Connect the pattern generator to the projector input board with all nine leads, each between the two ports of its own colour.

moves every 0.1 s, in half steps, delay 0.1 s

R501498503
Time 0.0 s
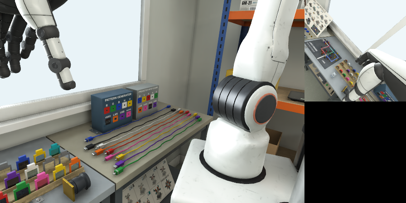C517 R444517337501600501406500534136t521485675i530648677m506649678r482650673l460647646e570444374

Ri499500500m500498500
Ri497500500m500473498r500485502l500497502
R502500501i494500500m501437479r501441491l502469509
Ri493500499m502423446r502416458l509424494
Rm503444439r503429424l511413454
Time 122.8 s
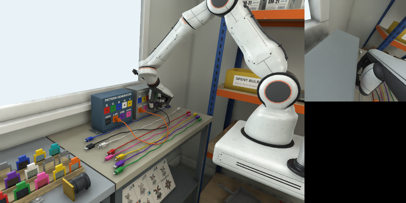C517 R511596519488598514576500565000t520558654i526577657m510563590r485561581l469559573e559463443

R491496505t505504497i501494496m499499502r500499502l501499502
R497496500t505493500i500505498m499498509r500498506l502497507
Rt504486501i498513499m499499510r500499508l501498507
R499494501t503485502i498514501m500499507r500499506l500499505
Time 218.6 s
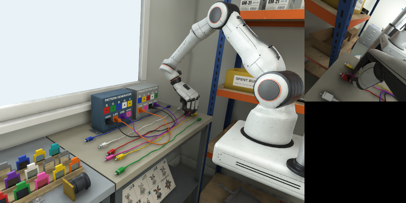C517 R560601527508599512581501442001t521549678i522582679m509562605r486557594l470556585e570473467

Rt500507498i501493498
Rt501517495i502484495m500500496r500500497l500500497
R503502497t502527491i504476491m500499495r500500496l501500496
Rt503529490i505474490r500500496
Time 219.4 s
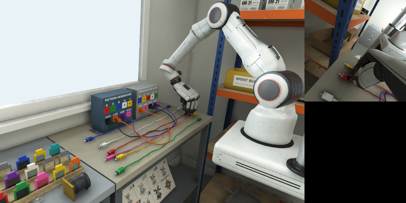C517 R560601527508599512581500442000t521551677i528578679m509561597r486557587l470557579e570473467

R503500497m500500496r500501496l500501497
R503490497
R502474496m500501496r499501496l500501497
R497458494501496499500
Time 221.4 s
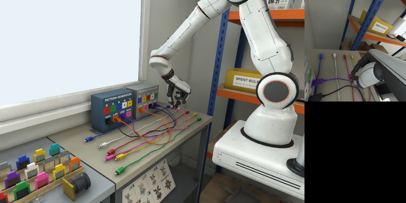C517 R535585508494598517595501530000t519552677i527578679m509564589r485561580l469560573e572454437

R464504470503466500500
R461506470501464501500
R460506475501464501500
R451508488501468501500
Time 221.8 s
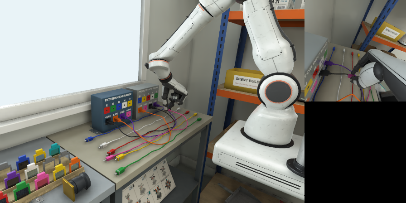C517 R526586502490598516583500555000t519552677i527578679m509564589r485561580l469560573e572452432

R442512502500472500500
R440514518500482500500
R447514528500492503500
R459510530500496503500
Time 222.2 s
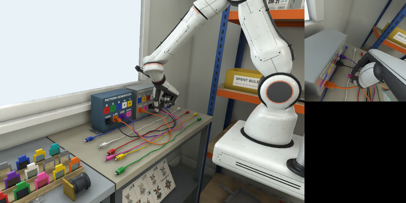C517 R513589503488598514572499569000t519552677i527578679m509564589r485561580l469560573e568454432

R475506520
R488500511
hold
hold
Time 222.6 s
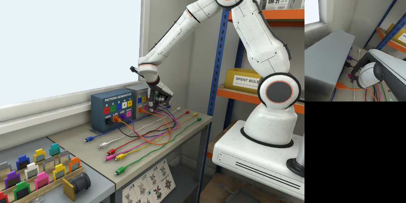C517 R508590507487598514572500570000t519552677i527578679m509564589r485561580l469560573e563458435

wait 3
R503498500
hold
hold
R498498504500504500500
R491498508500510500500
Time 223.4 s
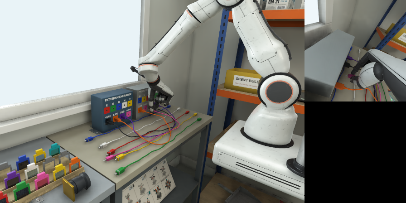C517 R508590507487598514572500570000t519552677i527578679m509564589r485561580l469560573e563458435

R488498511500512500500
R488498511500512500500
R490496510500508500500
R491498508500504500500
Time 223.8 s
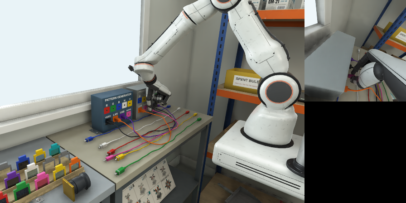C517 R505590510488598515577500564000t519552677i527578679m509564589r485561580l469560573e560460437

R493498507
R494498505
hold
hold
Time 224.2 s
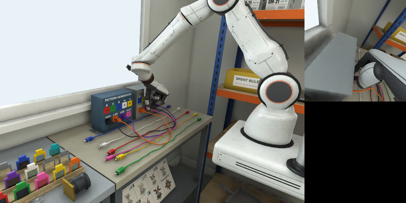C517 R503590511489598515578499562000t519552677i527578679m509564589r485561580l469560573e558462438

hold
R499498499501504501500
R497498500501506501500
R496498501500506500500t507528490i501474489
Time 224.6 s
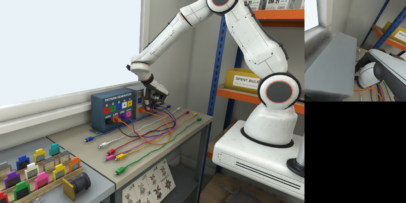C517 R503590511489598516580499560000t519552677i527578679m509564589r485561580l469560573e558462438

R494498503499504501500
R494498503499504501500
R494498503500504500500
hold
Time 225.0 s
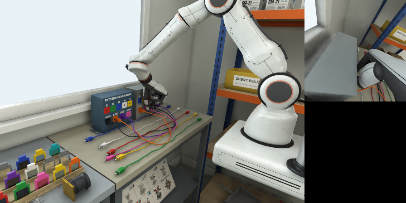C517 R502590511489598515582500558000t517552677i523579679m509564589r485561580l469560573e557463439

hold
hold
R500498503501502501500
R498498504
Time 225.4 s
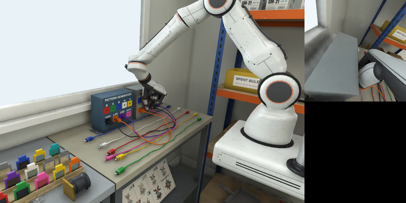C517 R502590512489598516582500557000t518552677i523579679m509564589r485561580l469560573e556464439

R496498504
R494498505500502500500
R494498505
R493498507
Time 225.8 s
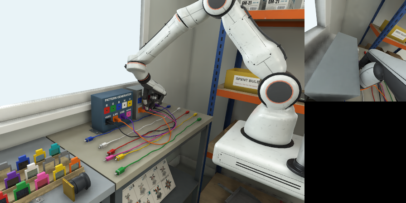C517 R501590512490598516583499555000t517552677i523579679m509564589r485561580l469560573e555465440

R494498505501500501500
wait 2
R497498503t505514496i502486495
R497498500t500499500i500499500
R499500499i500501500
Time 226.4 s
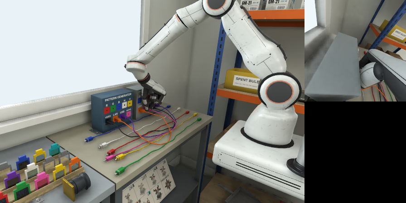C517 R501590512490598516583499555000t516552677i523579679m509564589r485561580l469560573e555465440

R500500500t500498500i500501500
R504500499500496500500t501498500i500501499
R507498496499492499500t501497500i500502500
R510498493496486498500t503495500i500505499m500498506r500497504l501497503
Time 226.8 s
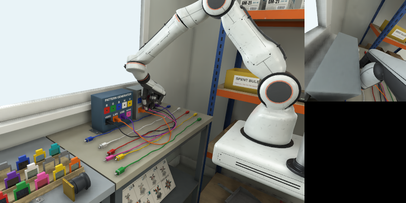C517 R501590512490598516583499556002t516550677i523581679m509564589r485561580l469560573e555465439

R513498491496482498500t503498500i499505499m500499506r501496505l500498504
R513500491497482497500t503500500i499502500m500498511r500498509l501497508
R513500491497482497500t502502500i499500500m499500506r500499506l500500505
R513506491497488497500t502501500m499501506l501499503
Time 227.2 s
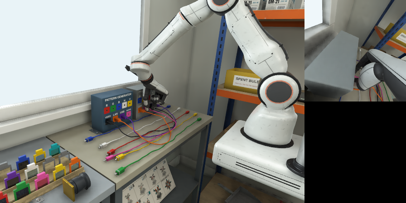C517 R503590510490599512575500566006t519547677i522586678m509562596r486557585l469557577e558462438

R513508491m500500503r500500503l501500502
R509506495m500500503r500500503l501500502
Rm500500503r500500503l500500502
Rm500500503r500500503l500500502
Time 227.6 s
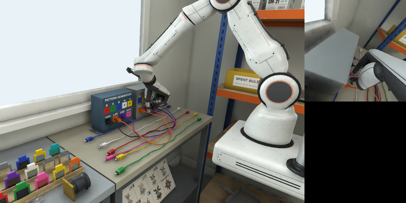C517 R505592508490599511571500570004t521548677i522585678m509562602r486557591l470556582e560461437

hold
Rt500504500i500497500m500500502l501499502
Rt500506500i500495500
hold
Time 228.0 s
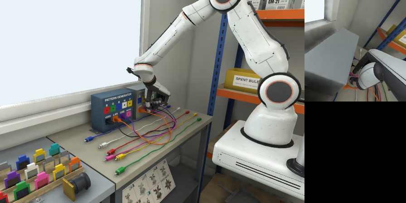C517 R505592508490599511572500570000t521551677i522582678m509562605r486557594l470555584e560461437

Rt500506500i500495500
Rt500505500i500495500
Rt500505500i501495500
Rt501506498i501494498m500500499
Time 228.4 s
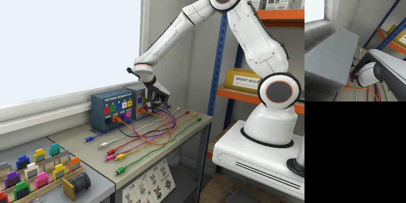C517 R505592508490599511572500570000t521555677i523579679m509562606r486557594l470555585e560461437

Rt502517494i503484494m500500496r500500497l500501497
Rt503526490i505475490m500499495r500500496l501501496
Rt503528489i505473489m500500495r500500496
R500498500i503473489m500500495r500500496l501501496
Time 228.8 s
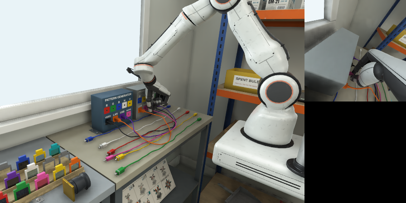C517 R505592508490599510572499570000t522558676i527578679m509562601r486557590l470556581e560461437

Rm500500496r500500496
Rm500500496r500501496l501501497
Rm500500496r500501496l500501497
hold
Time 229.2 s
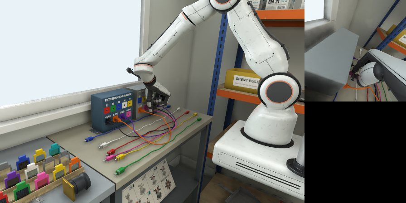C517 R505592508491599510572499570000t521560676i528577679m509562596r486558586l470557577e560461437

Rt503523491m500500497r500500497l500500498
Rt502515494i498480491m500500501r500500501l501499501
R499496499t501500498i496494496m500499507r500498504l501498505
R499498499t501490500i496506499m500499511r500499509l500499505
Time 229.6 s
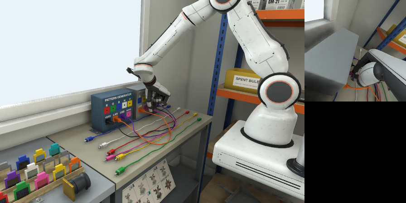C517 R505592508490599511572500570000t519559676i525576678m509562594r486558584l470557576e559461437

R501498499t503490501i498510501m500498506l500499503
R503492500t502490501i498511501m500500503r499501505l500500502
R504490502t500496501i499505501m500501503l500500502
Ri500501500m500501503r500500502l500500503
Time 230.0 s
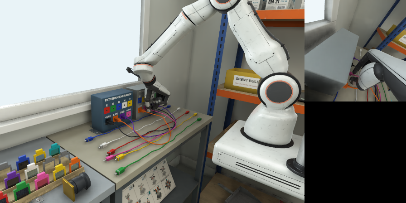C517 R505591508490599511572500570004t522548676i522585678m509561603r486557593l470556581e560460437

Rr500500501
Rt500501500l501500502
R501498499i500499500
Rt500503500i500497500l501500501
Rt500505500i500495500
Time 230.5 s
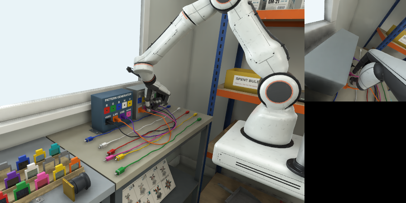C517 R505591508490599511572500570004t521548677i522585678m509562605r486557594l470556584e560460437

Rt500505500i500495500
Rt500505500i501494500
Rt500505500i501494500
Rt500505500i501494500
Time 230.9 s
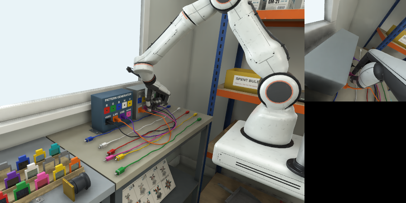C517 R505591508490599511572500570000t521554677i523579679m509562605r486557594l470556584e560460437

Rt500506498i501493498r500500499
Rt502517495i503482494m500500496r500501496l500500497
Rt503526490i505473489m500499495r500500496
Rt503528490i505472489r500500496l501500496
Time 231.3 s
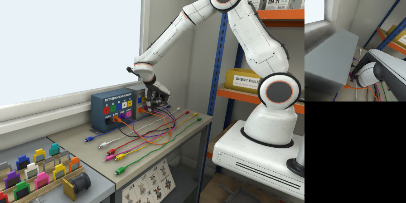C517 R505591508490599511572500570000t521555677i523577679m509562603r486557592l470556583e560460437

Rm500500495r500500496l501501496
Rm500500495r500500496
Rr500501496l501501497
Ri505472488m500500496r500501496l500501497
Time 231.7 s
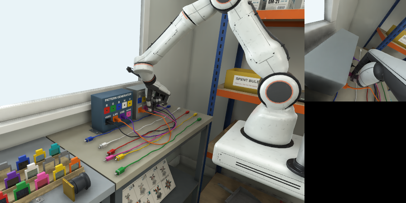C517 R505591508490599511572499570000t521556677i523577679m509561596r486557586l470557578e560460437

Rm500500496r500501496l500501497
hold
R499496501500502500500m500501496r499501497l500501497
R496494504500504500500
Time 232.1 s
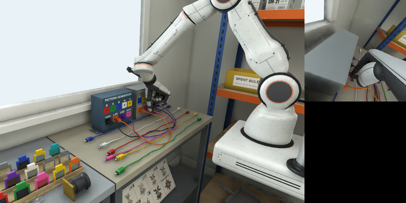C517 R505591508491599511572499570000t522556677i525577679m509561593r486558583l470558575e560460437

R493494504500504500500
R491494505500504503500m500502498r500502498
R491496505500504503500
R491496508501504501500
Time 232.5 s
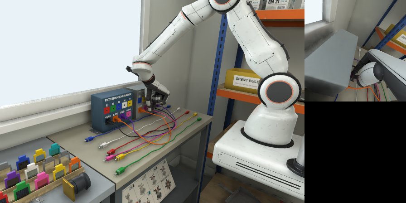C517 R505591508491599510575500567000t520556677i525577679m509563589r486559580l469559573e559461437

R488496508501504501500
R487496509501504501500
R487496509501504501500
R486496508501504501500
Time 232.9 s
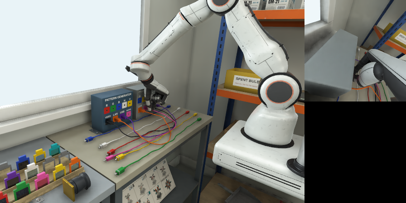C517 R504591509492599511577499563000t518557677i525577679m509564589r486560580l469559573e558462438

R484496509501504501500
R483496511501502501500
hold
hold
